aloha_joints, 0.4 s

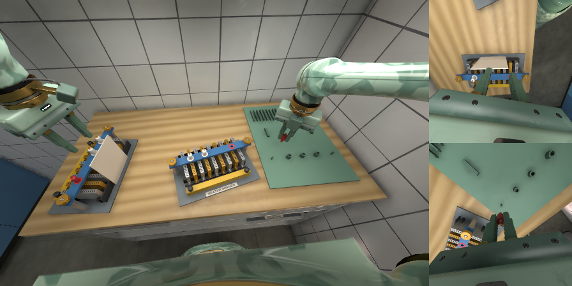R joints 114 57 -114 114 121 -92 117, 446 -278 139, 0 0 -100, -58 -82 0, 14. L joints 78 63 -49 120 154 -149 -173, 406 310 238, 0 -1 -100, -94 33 0, 38. Torso joints 310. Base. Camera 151 -7 518, 61 -6 -79, -10 -100 0
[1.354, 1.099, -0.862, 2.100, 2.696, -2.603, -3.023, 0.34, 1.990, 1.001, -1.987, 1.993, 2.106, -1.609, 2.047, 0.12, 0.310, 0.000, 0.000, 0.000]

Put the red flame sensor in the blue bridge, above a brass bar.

[1.353, 1.100, -0.861, 2.100, 2.696, -2.602, -3.024, 0.34, 2.017, 0.682, -1.942, 1.942, 2.192, -1.574, 2.275, 0.00, 0.310, 0.000, 0.000, 0.000]
